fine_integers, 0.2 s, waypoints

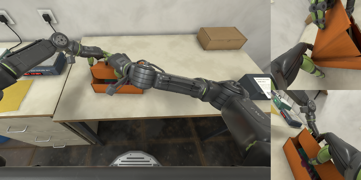R 476 99 116, 39 27 -88, 69 54 48, 75, tips 14 3 125, 24 93 125, 6 93 125, -10 40 66, -21 39 60. L 580 183 47, 7 -17 -98, -43 88 -18, 96, tips 15 10 124, 24 -104 124, 6 -104 126, -10 -40 66, -21 -39 60. Base. Head 0 55. Camera 96 2 514, 57 0 -82, 0 -100 0
47646,9912,11645,12441,25414,6306,7527,1438,277,12503,2368,9297,12513,620,9311,12513,-976,4017,6585,-2092,3901,5955,58027,18311,4676,-6948,30196,-2756,9600,1491,1018,12360,2435,-10422,12446,640,-10428,12561,-970,-3987,6578,-2110,-3898,5958,0,0,0,8,9604

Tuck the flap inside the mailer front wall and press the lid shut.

47107,9704,10237,12592,25768,5558,7296,1178,478,12507,2367,9324,12497,617,9328,12514,-982,4028,6595,-2061,3899,5962,57892,18246,4742,-6824,30213,-2738,9600,1494,1041,12393,2627,-10459,12432,636,-10446,12559,-976,-4080,6527,-2088,-3890,5963,-2,-11,4,-9,9578
